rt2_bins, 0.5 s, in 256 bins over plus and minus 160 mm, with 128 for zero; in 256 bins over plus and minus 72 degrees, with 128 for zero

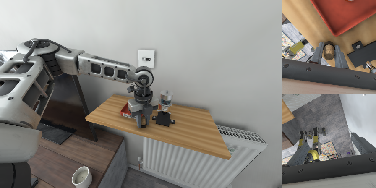R 341 -390 1299, 0 0 -100, 0 -100 0, 110. L 391 178 966, 0 0 -100, 81 -59 0, 28. Base. Head 28 28. Camera 120 43 1270, 78 42 -47, 47 -88 0

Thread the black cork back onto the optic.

0 128 128 128 128 128 128 0 129 128 171 128 128 129 213 128 128 128 128 128
